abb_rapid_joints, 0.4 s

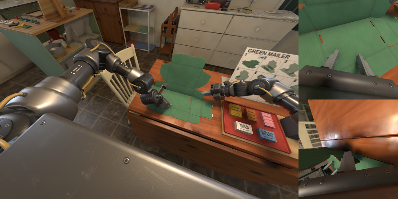R joints 74 37 -85 73 -46 23 130, 635 -162 790, 13 73 -67, 5 -68 -73, 0. L joints 85 22 -114 119 -37 -49 131, 508 44 768, 54 -38 -75, -58 -82 0, 56. Torso joints 633. Base. Head 20 55. Camera 115 25 1319, 55 20 -81, 34 -94 0
T_ROB_R: MoveAbsJ [73.7,36.8,-85.2,73.1,-46.5,23.1,129.5], vmax, fine, tool0;
T_ROB_R: g_MoveTo 0.0;
T_ROB_L: MoveAbsJ [85.3,22.4,-114.5,118.7,-37.2,-48.9,131.1], vmax, fine, tool0;
T_ROB_L: g_MoveTo 55.7;
Set_torso [632.9];
Set_base [0.0,0.0,0.0];
Set_head [20.1,54.5];

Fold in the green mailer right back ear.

T_ROB_R: MoveAbsJ [71.5,36.6,-82.1,85.5,-45.6,13.2,137.4], vmax, fine, tool0;
T_ROB_L: MoveAbsJ [84.3,21.9,-115.0,116.6,-36.6,-47.1,129.7], vmax, fine, tool0;
Set_torso [631.5];
